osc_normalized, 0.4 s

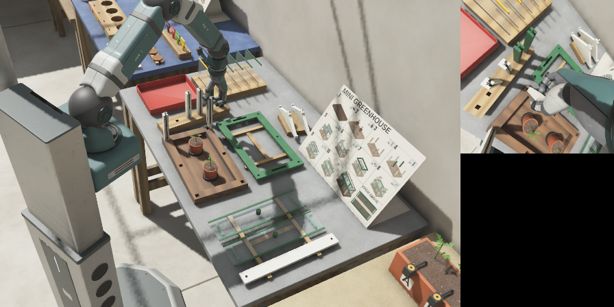R 573 48 158, -55 25 -79, 72 -33 -61, 6, tips 17 45 120, 23 65 94, 5 69 99. Base. Camera -506 -892 1233, 59 44 -68, 63 -77 5

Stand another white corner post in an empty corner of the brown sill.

[-0.008, 0.017, -0.037, -0.002, 0.038, -0.043, 1.00, 0.000, 0.000, 0.000, 0.000, 0.000, 0.000, 0.000, 0.000, 0.000, 0.000, 0.000, 0.000]
